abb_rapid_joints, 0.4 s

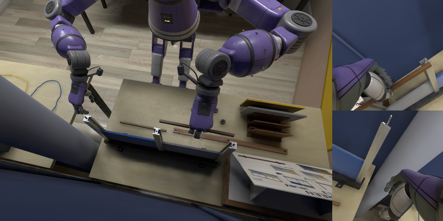R joints 54 61 -46 118 33 -73 61, 484 -271 912, 0 0 -100, 98 -19 0, 42, tips 15 18 124, 23 75 126, 6 75 125, -10 40 66. L joints 108 55 -81 110 59 -78 58, 545 210 1075, 1 3 -100, -100 -3 -1, 5, tips 15 -37 124, 24 -56 125, 6 -57 125, -10 -43 56. Torso joints 471. Base. Camera 762 183 1657, -40 -13 -91, -22 97 -4
T_ROB_R: MoveAbsJ [53.5,61.1,-46.5,117.6,32.6,-72.6,60.8], vmax, fine, tool0;
T_ROB_R: g_MoveTo 41.9;
T_ROB_R: Set_thumb [14.7,18.3,124.3];
T_ROB_R: Set_index [23.5,75.4,125.8];
T_ROB_R: Set_middle [6.3,75.0,125.3];
T_ROB_R: Set_ring [-10.1,40.2,65.6];
T_ROB_L: MoveAbsJ [108.4,55.4,-81.1,110.5,58.8,-77.6,57.9], vmax, fine, tool0;
T_ROB_L: g_MoveTo 4.7;
T_ROB_L: Set_thumb [14.7,-36.7,124.3];
T_ROB_L: Set_index [23.8,-56.0,124.9];
T_ROB_L: Set_middle [6.5,-56.7,125.0];
T_ROB_L: Set_ring [-9.8,-43.2,55.6];
Set_torso [471.4];
Set_base [0.0,0.0,0.0];

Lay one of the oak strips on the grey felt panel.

T_ROB_R: MoveAbsJ [53.5,61.2,-46.4,117.6,32.6,-72.5,60.8], vmax, fine, tool0;
T_ROB_R: Set_thumb [14.7,18.1,124.3];
T_ROB_R: Set_index [23.5,75.4,125.7];
T_ROB_R: Set_middle [6.3,75.1,125.3];
T_ROB_L: MoveAbsJ [108.5,53.1,-79.8,103.3,61.0,-75.3,53.2], vmax, fine, tool0;
T_ROB_L: g_MoveTo 0.0;
T_ROB_L: Set_thumb [15.7,-44.8,122.3];
T_ROB_L: Set_index [22.8,-52.1,123.9];
T_ROB_L: Set_middle [5.5,-52.8,123.0];
T_ROB_L: Set_ring [-9.8,-42.6,55.8];
Set_base [0.0,0.1,0.0];
